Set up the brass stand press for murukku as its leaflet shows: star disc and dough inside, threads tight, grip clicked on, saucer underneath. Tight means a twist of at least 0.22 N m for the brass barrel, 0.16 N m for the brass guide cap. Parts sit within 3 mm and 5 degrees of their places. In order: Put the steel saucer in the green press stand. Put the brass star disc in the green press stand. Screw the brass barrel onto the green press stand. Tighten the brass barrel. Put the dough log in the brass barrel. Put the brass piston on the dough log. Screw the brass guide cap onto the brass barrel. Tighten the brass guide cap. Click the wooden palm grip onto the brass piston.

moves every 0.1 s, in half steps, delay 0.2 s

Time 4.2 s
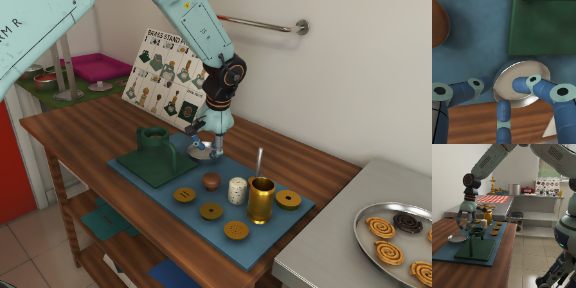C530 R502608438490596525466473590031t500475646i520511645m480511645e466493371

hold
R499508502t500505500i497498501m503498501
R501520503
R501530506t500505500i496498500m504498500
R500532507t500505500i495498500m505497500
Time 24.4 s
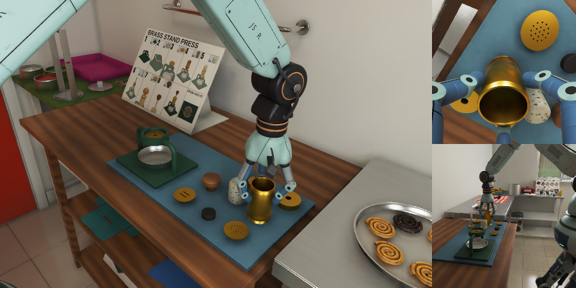C530 R531605388500600500418500557048t500468647i528516647m472516647e476487353

R494428506500496500500i485492494
R484408514500488500500i484492494m515491494
R463412529500474500500
R445430543500462500500
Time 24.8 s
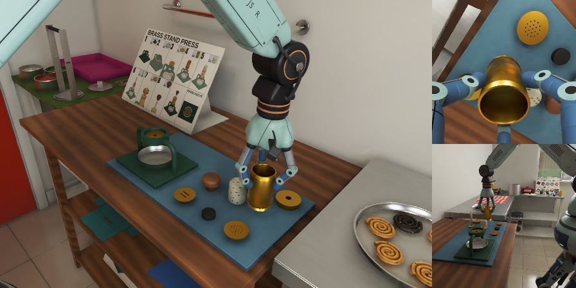C530 R530594389500600500416500555047t500468647i528515646m473516647e472482351

R431454554500452500500
R421470562500446500500
R420480563500444500500
R419482562499442502500
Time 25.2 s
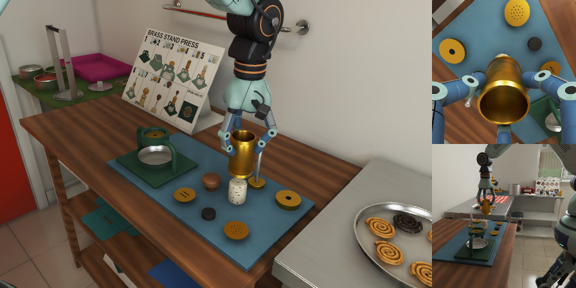C530 R517581398501600500404501527047t500468647i527515646m473516647e461474351

R418484564499442502500
R419486562502444501500
R419484562502444501500
R419484562502444501500
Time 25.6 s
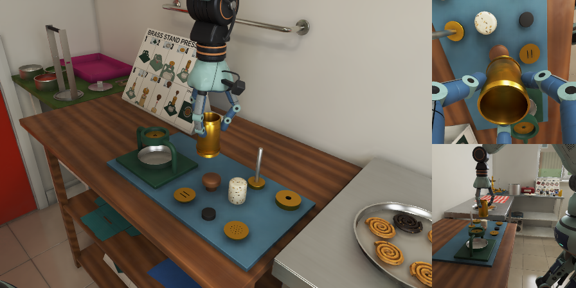C530 R499578412501600499401501483047t500468647i527515646m473516647e453472354

R419484562502444501500
R420486561499446502500
R421488562499446502500
R429494557502450501500
